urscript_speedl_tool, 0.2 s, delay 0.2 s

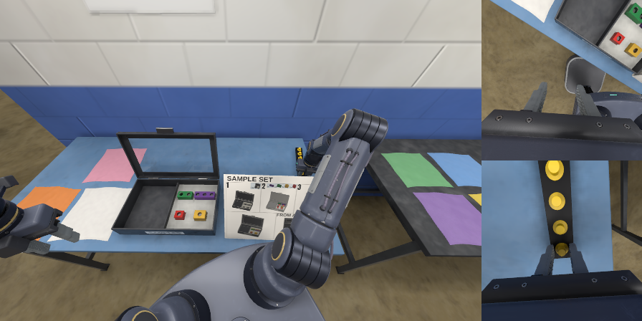R 336 716 504, 0 100 0, 99 0 -17, 26. L -434 417 104, 0 100 0, 91 0 42, 50. Base. Head -24 49. Camera 749, 0 75 66, 100 0 0

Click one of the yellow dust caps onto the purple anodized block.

speedl(in_tool([0.000, 0.000, 0.000, 0.00, 0.00, 0.00]), a=5) # right
rq_move(255) # right
speedl(in_tool([0.000, 0.000, 0.000, 0.00, 0.00, 0.00]), a=5) # left
rq_move(140) # left
set_base([0.000, 0.000, 0.00])
set_head([0.00, 0.00])
